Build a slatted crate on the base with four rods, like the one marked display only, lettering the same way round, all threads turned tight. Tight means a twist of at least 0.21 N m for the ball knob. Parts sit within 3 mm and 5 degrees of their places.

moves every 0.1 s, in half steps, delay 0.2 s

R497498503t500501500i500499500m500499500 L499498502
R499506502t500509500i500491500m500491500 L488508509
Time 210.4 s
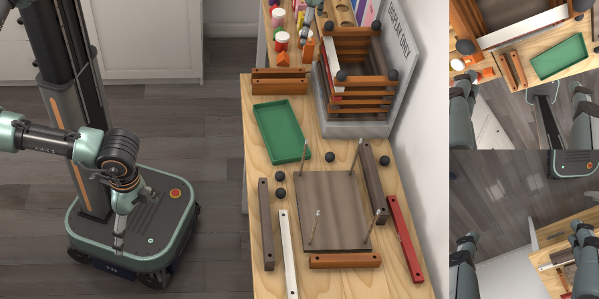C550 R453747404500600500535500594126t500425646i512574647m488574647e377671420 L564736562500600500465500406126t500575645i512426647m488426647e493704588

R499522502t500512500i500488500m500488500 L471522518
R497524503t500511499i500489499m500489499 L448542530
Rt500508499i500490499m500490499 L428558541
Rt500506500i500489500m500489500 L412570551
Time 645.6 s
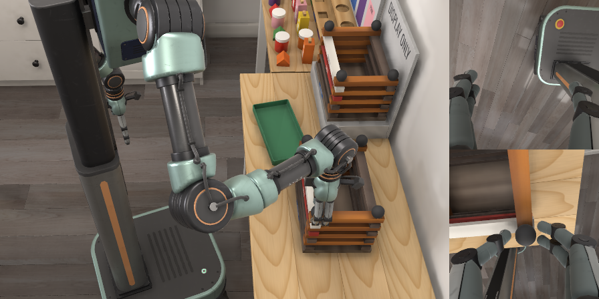C550 R558766426500600500496500400043t500469646i512529647m488529647e491699384 L414844563500600500535500406126t500575645i512426647m488426647e388711548

R450474519500466500500
R433482526500454500500i500501500
R414484533500442500500
R405484537499436502500
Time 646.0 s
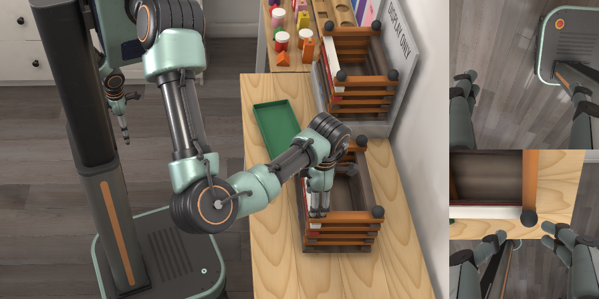C550 R552760428500600499510499401050t500466646i512532647m488533647e491692378 L414844563500600500535500406126t500575645i512426647m488426647e388711548

R408484536501438503500
R422486530502446501500
R442490522500460500500
R461494516499474502500
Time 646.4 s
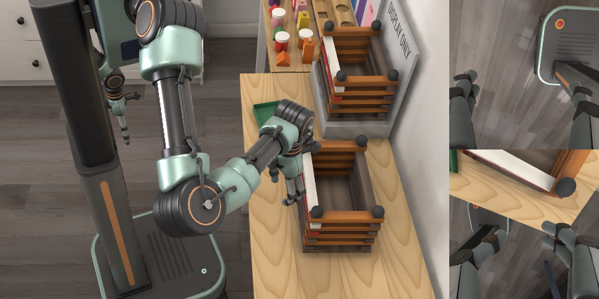C550 R532757436500600500554499416050t500466646i512533647m488533647e484685373 L414844563500600500535500406126t500575645i512426647m488426647e388711548

R482498509499486502500
R494498504
hold
hold
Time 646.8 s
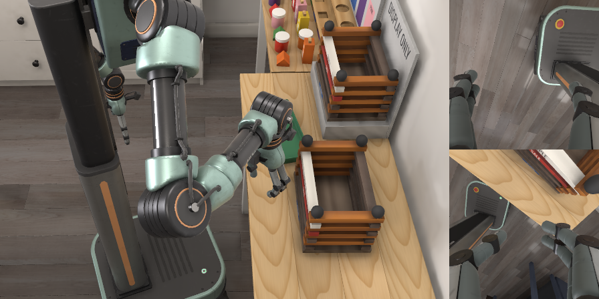C550 R525756438500600499568499427050t500466646i512533647m488533647e480689374 L414844563500600500535500406126t500575645i512426647m488426647e388711548

hold
hold
hold
hold
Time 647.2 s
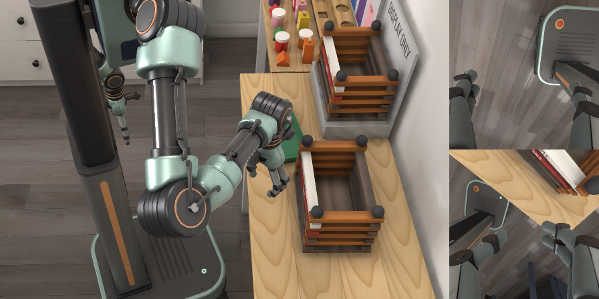C550 R525756438500600499568499427050t500466646i512533647m488533647e480688374 L414844563500600500535500406126t500575645i512426647m488426647e388711548

hold
hold
hold
hold
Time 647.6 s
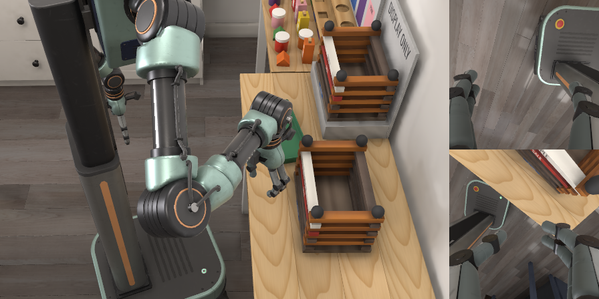C550 R525756438500600499568499427050t500466646i512533647m488533647e480688374 L414844563500600500535500406126t500575645i512426647m488426647e388711548

hold
hold
hold
hold
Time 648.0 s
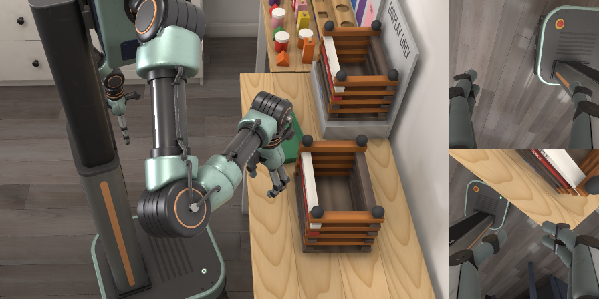C550 R525756438500600499568499427050t500466646i512533647m488533647e480688374 L414844563500600500535500406126t500575645i512426647m488426647e388711548

done
